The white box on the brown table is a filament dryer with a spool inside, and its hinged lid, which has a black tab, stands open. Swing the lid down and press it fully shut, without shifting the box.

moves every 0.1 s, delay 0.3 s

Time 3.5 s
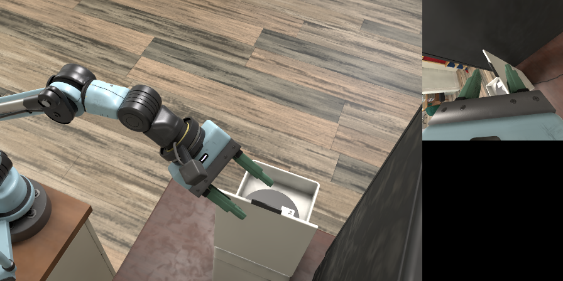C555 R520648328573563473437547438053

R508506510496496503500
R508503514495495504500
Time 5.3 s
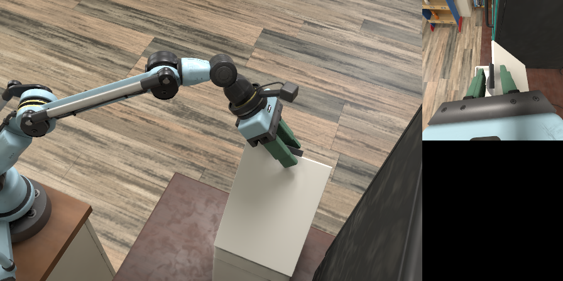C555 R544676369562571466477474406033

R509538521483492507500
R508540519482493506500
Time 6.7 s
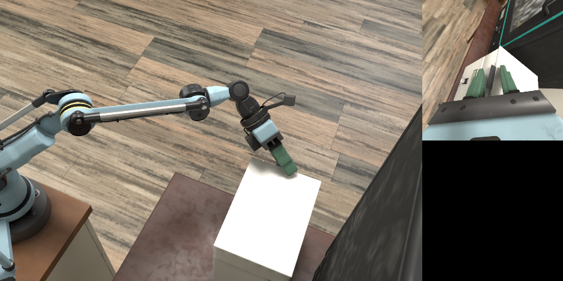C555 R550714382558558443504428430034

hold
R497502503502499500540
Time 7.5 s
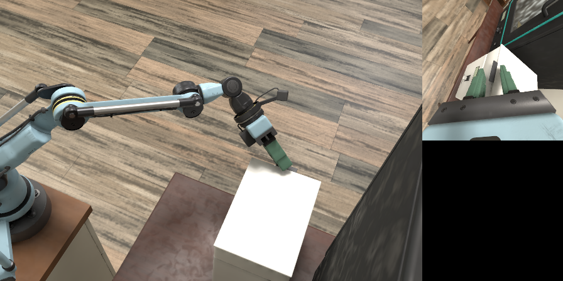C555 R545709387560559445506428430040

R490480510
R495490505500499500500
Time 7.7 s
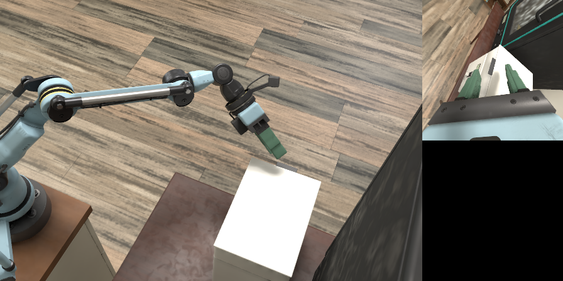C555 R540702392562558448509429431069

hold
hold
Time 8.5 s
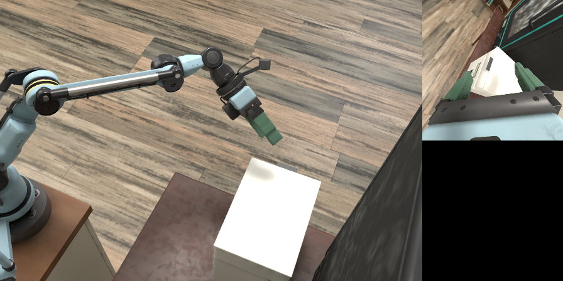C555 R537697394563559449510428431093

hold
hold
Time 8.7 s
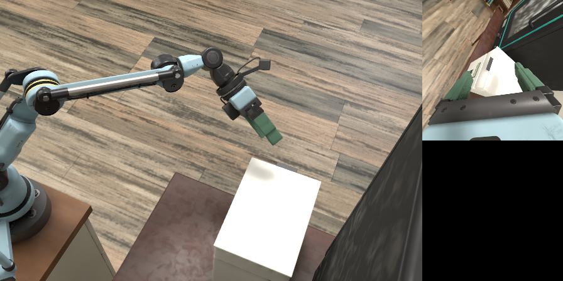C555 R537697394563559449510428431093

hold
hold
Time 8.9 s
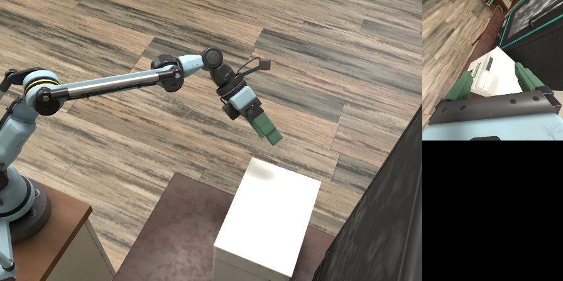C555 R537697394563559449510428431093

hold
hold
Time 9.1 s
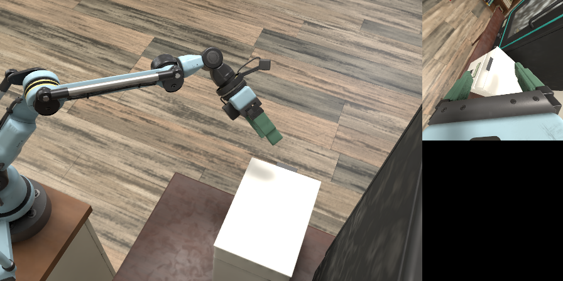C555 R537697394563559449510428431093

hold
hold
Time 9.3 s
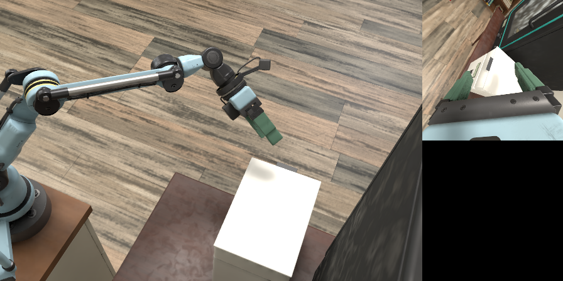C555 R537697394563559449510428431093

hold
hold
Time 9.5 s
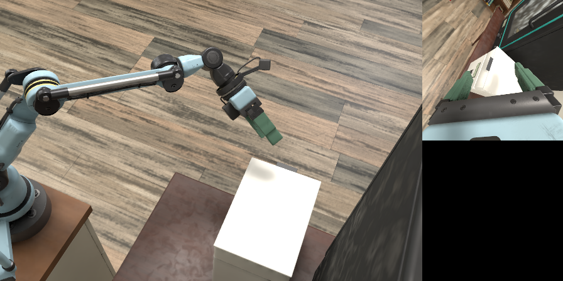C555 R537697394563559449510428431093

hold
hold
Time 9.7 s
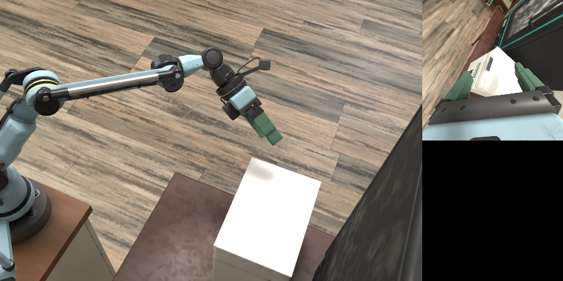C555 R537697394563559449510428431093

done
